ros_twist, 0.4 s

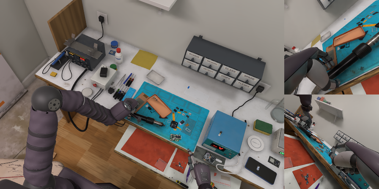R 492 -333 811, 50 30 -81, 70 41 58, 0, tips 35 89 106, 29 117 140, 6 32 67, -9 29 61, -21 30 56. L 607 82 805, 2 4 -100, -100 -7 -2, 45, tips 15 -12 140, 21 -71 141, 4 -72 140, -13 -72 136, -28 -74 121. Camera 75 -186 1932, 51 21 -84, 46 -89 6

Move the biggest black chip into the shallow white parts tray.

right_twist: {linear: {x: 0.000, y: 0.000, z: 0.000}, angular: {x: 0.00, y: 0.00, z: 0.00}}
right_gripper: {position: 0.000}
right_thumb: {thumb_x: 0.000, thumb_y: 0.000, thumb_z: 0.000}
right_index: {index_x: 0.000, index_y: 0.000, index_z: 0.000}
right_middle: {middle_x: 0.000, middle_y: 0.000, middle_z: 0.000}
right_ring: {ring_x: 0.000, ring_y: 0.000, ring_z: 0.000}
right_little: {little_x: 0.000, little_y: 0.000, little_z: 0.000}
left_twist: {linear: {x: 0.001, y: -0.001, z: 0.097}, angular: {x: 0.00, y: 0.00, z: 0.00}}
left_gripper: {position: 0.045}
left_thumb: {thumb_x: 0.000, thumb_y: 0.000, thumb_z: 0.000}
left_index: {index_x: 0.000, index_y: 0.000, index_z: 0.000}
left_middle: {middle_x: 0.000, middle_y: 0.000, middle_z: 0.000}
left_ring: {ring_x: 0.000, ring_y: 0.000, ring_z: 0.000}
left_little: {little_x: 0.000, little_y: 0.000, little_z: 0.000}
